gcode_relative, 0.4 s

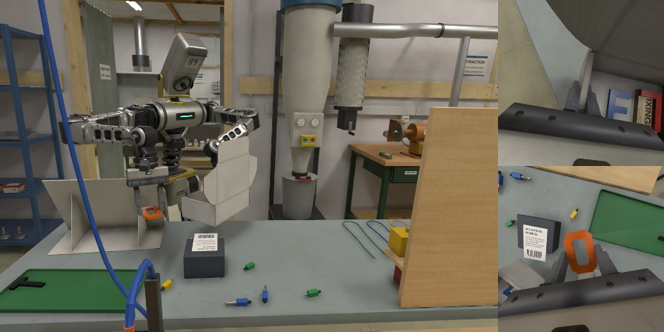R 451 -479 207, 16 -8 -98, -45 -89 0, 49. L 472 -84 144, 57 4 -82, 5 -100 -1, 9. Base. Camera 1138 -992 550, -54 80 -25, 83 56 2

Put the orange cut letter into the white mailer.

T1 G91 G1 X4.5 Y110.4 Z14.6 A0.0 B0.1 C13.9 S39.2
T2 G91 G1 X0.0 Y0.0 Z0.0 A0.0 B0.0 C0.0 S0.0
